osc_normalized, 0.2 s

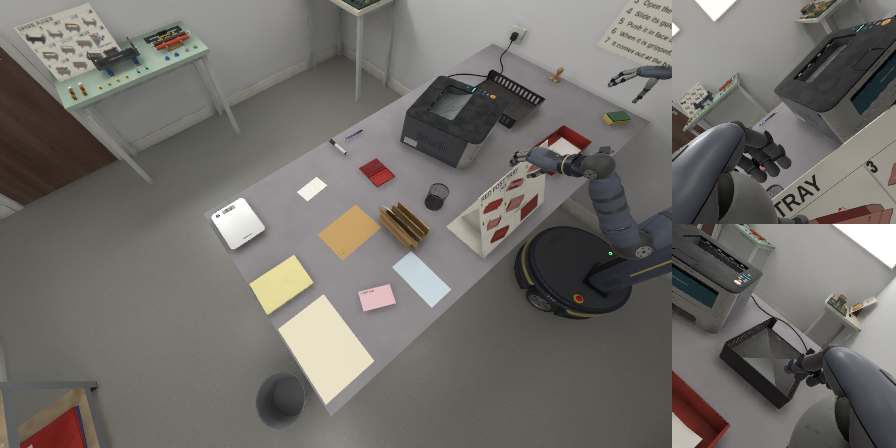R 470 -200 274, 24 14 -96, 96 14 26, 96, tips 15 -13 123, 21 105 125, 4 106 125, -13 106 122, -28 104 102. L 535 477 291, 25 -4 -97, -95 15 -26, 47, tips 15 -16 125, 21 -78 125, 4 -78 125, -12 -78 121, -28 -80 110. Base. Camera 475 1381 1084, 38 -30 -87, -67 -74 -4

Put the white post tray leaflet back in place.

[0.000, 0.000, 0.000, 0.000, 0.000, 0.000, -1.00, 0.000, 0.000, 0.000, 0.000, 0.000, 0.000, 0.000, 0.000, 0.000, 0.000, 0.000, 0.000, 0.000, 0.000, 0.000, -0.118, -0.003, 0.067, -0.021, -0.157, 0.001, 0.01, 0.000, 0.000, 0.000, 0.000, 0.000, 0.000, 0.000, 0.000, 0.000, 0.000, 0.000, 0.000, 0.000, 0.000, 0.000, 0.000, 0.000, 0.000]
